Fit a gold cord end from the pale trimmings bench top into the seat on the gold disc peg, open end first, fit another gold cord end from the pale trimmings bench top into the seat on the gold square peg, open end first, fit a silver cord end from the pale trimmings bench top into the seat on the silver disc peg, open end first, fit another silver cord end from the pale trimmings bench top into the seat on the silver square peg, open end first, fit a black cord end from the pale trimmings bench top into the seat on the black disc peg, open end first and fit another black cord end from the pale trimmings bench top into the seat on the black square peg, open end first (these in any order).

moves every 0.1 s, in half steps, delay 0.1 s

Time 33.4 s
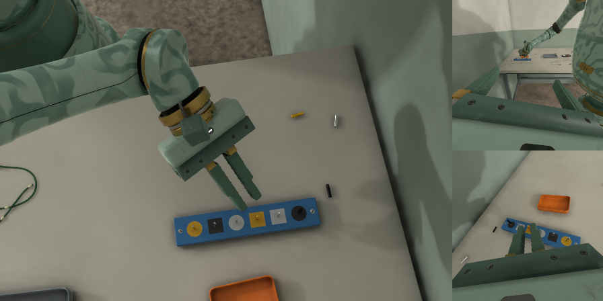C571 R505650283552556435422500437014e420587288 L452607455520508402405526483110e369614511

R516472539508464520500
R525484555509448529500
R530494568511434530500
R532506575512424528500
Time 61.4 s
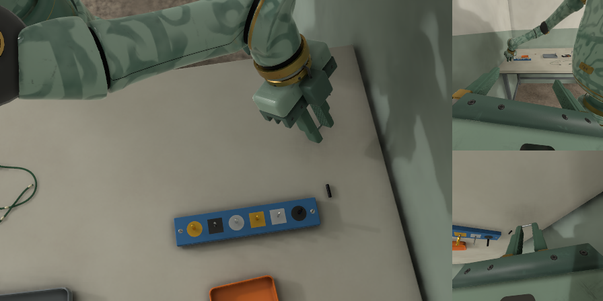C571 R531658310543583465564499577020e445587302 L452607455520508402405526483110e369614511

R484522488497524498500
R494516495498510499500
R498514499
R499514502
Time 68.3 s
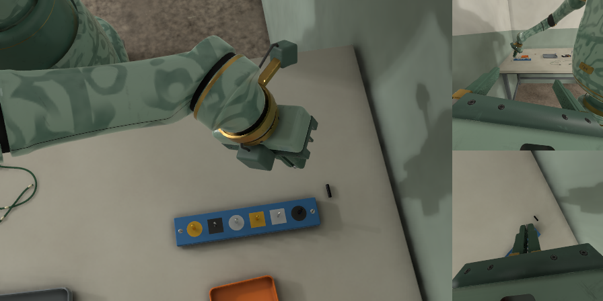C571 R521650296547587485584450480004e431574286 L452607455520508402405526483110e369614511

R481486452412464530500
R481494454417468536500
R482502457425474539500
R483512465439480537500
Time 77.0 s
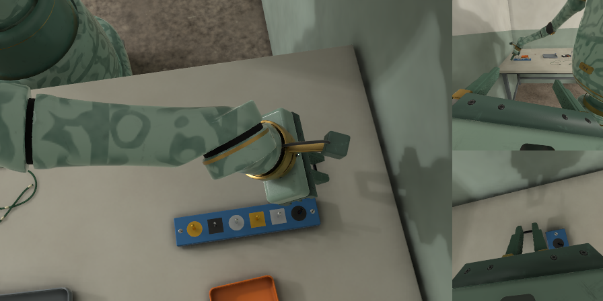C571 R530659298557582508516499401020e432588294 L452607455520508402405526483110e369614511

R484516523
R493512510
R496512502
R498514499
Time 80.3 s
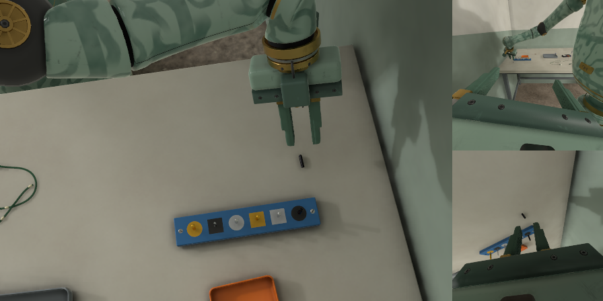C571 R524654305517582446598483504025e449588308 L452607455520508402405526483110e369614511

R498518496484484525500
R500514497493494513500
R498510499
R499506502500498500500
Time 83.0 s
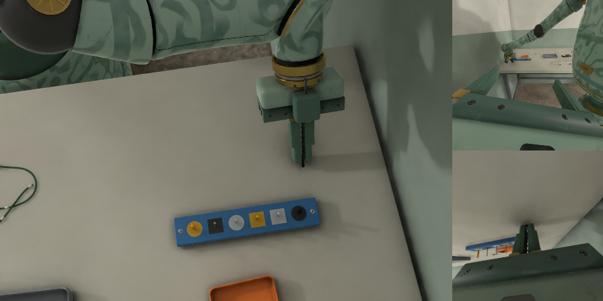C571 R525663302511579439599499516004e455592318 L452607455520508402405526483110e369614511

R476462482505538462500
R469464478507552446500
R463468473510562435500
R459472471513566431500e449484441
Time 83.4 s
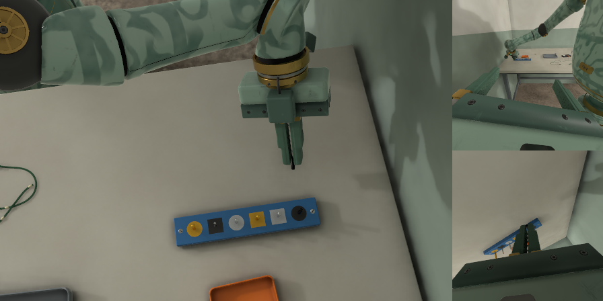C571 R520655298517577439594468486004e448590308 L452607455520508402405526483110e369614511

R458476470516568427500e449480444
R458478470519568425500
R458482470522566425500
R459484468524564426500
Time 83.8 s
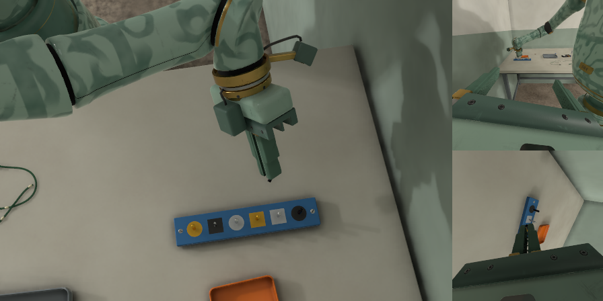C571 R511650292528573438548434443004e437587296 L452607455520508402405526483110e369614511

R458488470526564427500
R459490471529564425500
R459494471532562425500
R458496470534560426500
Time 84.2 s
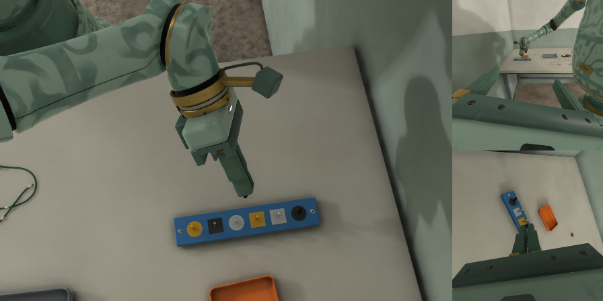C571 R503648286537569438481440422004e427581287 L452607455520508402405526483110e369614511

R459500471534556429500
R463506473535550434500
R471512479530542445500
R477518484523532458500
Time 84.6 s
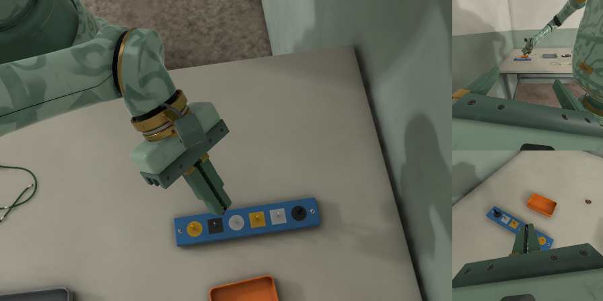C571 R495648280546564439431482429004e419574281 L452607455520508402405526483110e369614511

R485518489513518475500e487508501
R492516494505508489500
R498510499502504497500
hold
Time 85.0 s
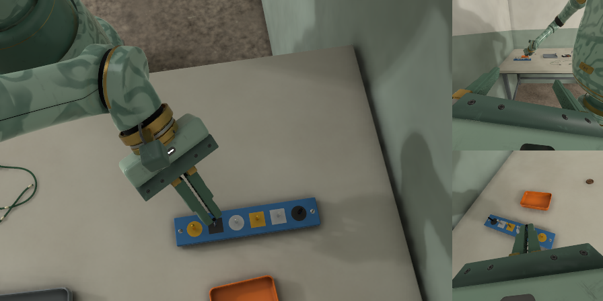C571 R492652278549562439422500438004e416575281 L452607455520508402405526483110e369614511

hold
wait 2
R498502499
R498506499
R498508499
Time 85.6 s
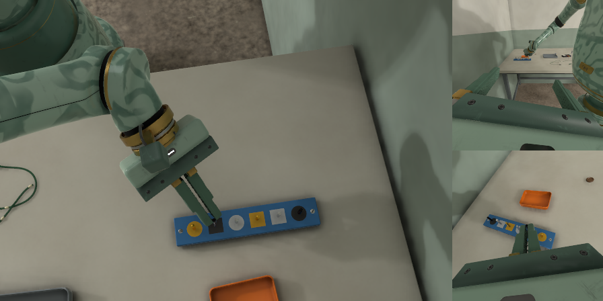C571 R492653278549562438421500438004e415576281 L452607455520508402405526483110e369614511

R500508500
R499508502
R499506502
hold
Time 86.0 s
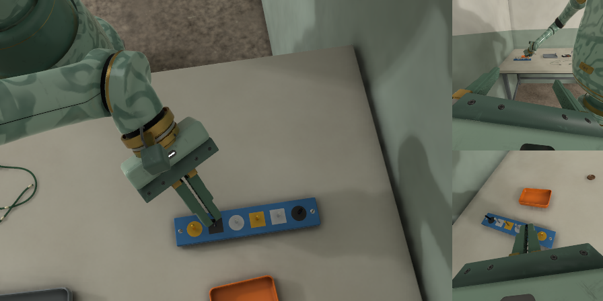C571 R492654278548562438421500438004e415578282 L452607455520508402405526483110e369614511

hold
hold
R500506500
R500514500
R500518500
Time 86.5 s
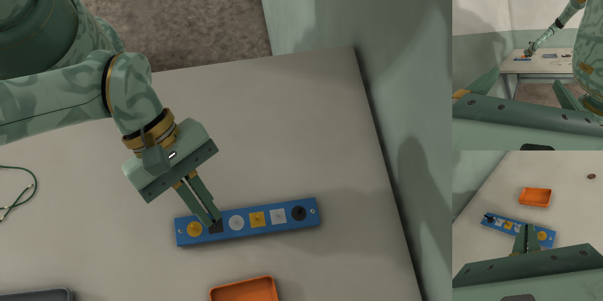C571 R492655278548562438421500438004e415579282 L452607455520508402405526483110e369614511

R499516502
R500510500
R500506500
hold
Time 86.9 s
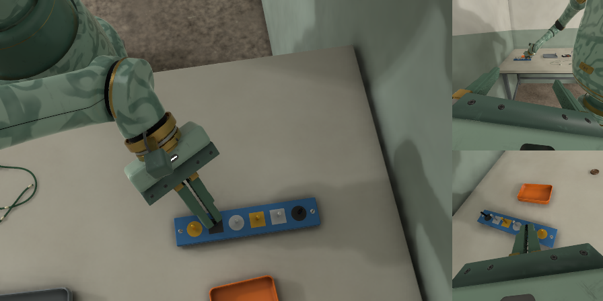C571 R492658278549562438421500438004e414582284 L452607455520508402405526483110e369614511

hold
R497502500502500501510
R497502500502500501509
hold
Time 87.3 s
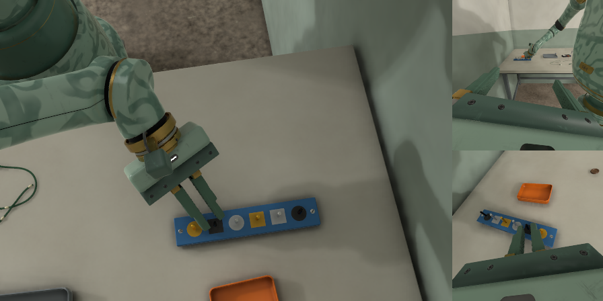C571 R492659278548562439421500438014e414582284 L452607455520508402405526483110e369614511

R500500500
R499492502
R496480505
R491466509
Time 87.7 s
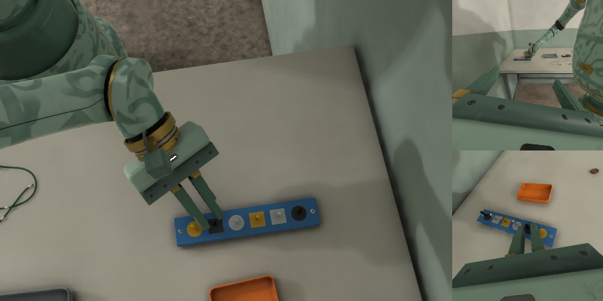C571 R492658278548562439421500438013e414582284 L452607455520508402405526483110e369614511

R487458515
R481446523498500499527e508448481
R476436530
R474434533500500500532
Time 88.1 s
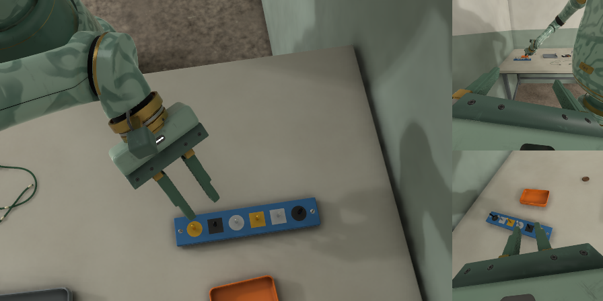C571 R489648282549562439422500438040e415574280 L452607455520508402405526483110e369614511

R475442531e510450490
R481460523e499474494
R490482510
hold
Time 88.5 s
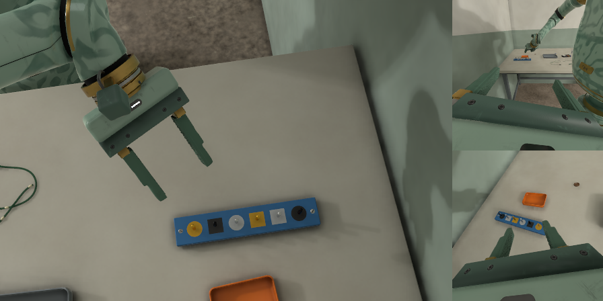C571 R484638288549562439422500438060e417563278 L452607455520508402405526483110e369614511

hold
hold
R498498499
hold
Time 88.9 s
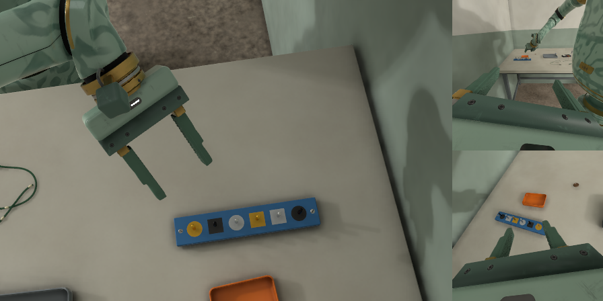C571 R484638288549562439422500438060e417563278 L452607455520508402405526483110e369614511

hold
hold
hold
hold
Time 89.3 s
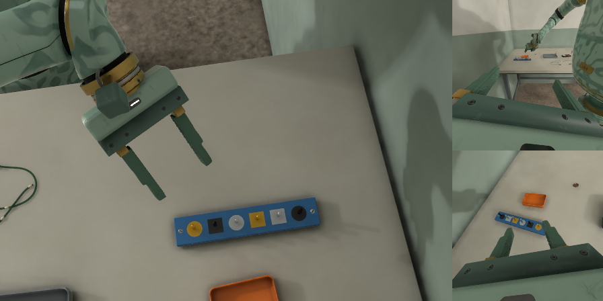C571 R484638288549562439422500438060e417562278 L452607455520508402405526483110e369614511

hold
hold
hold
hold
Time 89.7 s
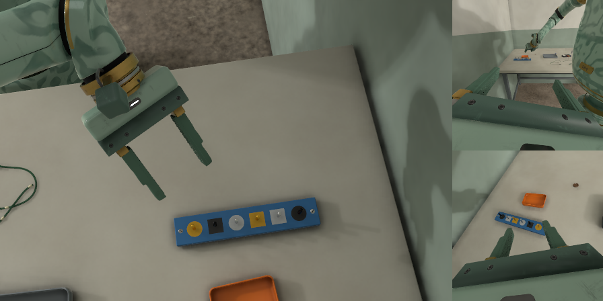C571 R484638288549562439422500438060e417562278 L452607455520508402405526483110e369614511

done
